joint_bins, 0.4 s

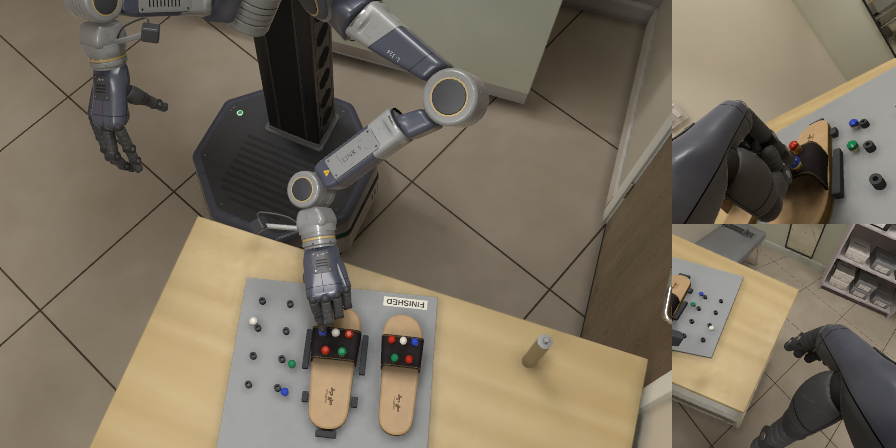R joints -76 82 57 106 -59 -101 -14, 433 35 288, -11 33 -94, 99 10 -8, 96, tips 15 -12 123, 21 106 124, 4 106 125, -13 107 122, -28 104 102. L joints 65 82 -126 100 -7 -68 120, 549 406 77, 47 31 -83, -69 -46 -56, 0, tips 21 -44 81, 16 -53 126, 6 -44 74, -10 -40 66, -22 -38 60. Torso joints 499. Camera 896 626 1382, -37 -19 -91, -42 91 -2

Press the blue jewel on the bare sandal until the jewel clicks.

127 128 127 131 127 127 126 255 128 128 128 128 128 128 128 128 128 128 128 128 128 128 128 125 146 140 126 149 139 118 0 128 128 128 129 132 126 128 128 128 128 128 128 128 128 128 128
